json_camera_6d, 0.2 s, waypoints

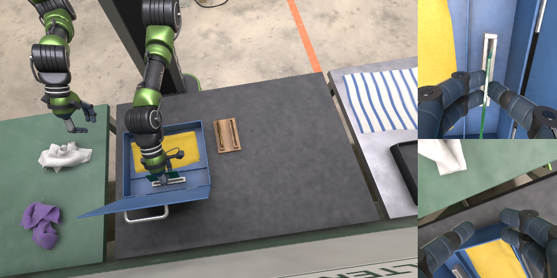R -424 -52 769, 9 48 87, 21 -87 45, 26, tips 0 -22 146, 12 21 146, -12 21 147. L -144 119 753, 10 49 87, 12 86 -50, 0, tips 0 7 145, 12 -8 146, -12 -8 146. Base. Camera 835, -7 -35 -93
{"right": {"position": [-0.424, -0.052, 0.769], "rotation": [-0.973, -0.143, 0.181, 0.212, -0.867, 0.451], "gripper": 0.026, "thumb": [0.000, -0.022, 0.146], "index": [0.012, 0.021, 0.146], "middle": [-0.012, 0.021, 0.147]}, "left": {"position": [-0.144, 0.119, 0.753], "rotation": [0.987, -0.159, -0.027, 0.125, 0.860, -0.496], "gripper": 0.000, "thumb": [0.000, 0.007, 0.145], "index": [0.012, -0.008, 0.146], "middle": [-0.012, -0.008, 0.146]}, "base": [0.000, 0.000, 0.000]}

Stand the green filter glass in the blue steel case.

{"right": {"position": [-0.424, -0.052, 0.769], "rotation": [-0.973, -0.142, 0.180, 0.210, -0.868, 0.451], "gripper": 0.026, "thumb": [0.000, -0.022, 0.146], "index": [0.012, 0.021, 0.147], "middle": [-0.012, 0.021, 0.147]}, "left": {"position": [-0.142, 0.127, 0.765], "rotation": [0.987, -0.157, -0.023, 0.125, 0.856, -0.501], "gripper": 0.000, "thumb": [0.000, -0.004, 0.140], "index": [0.012, 0.002, 0.142], "middle": [-0.012, 0.002, 0.142]}, "base": [0.000, 0.000, 0.000]}
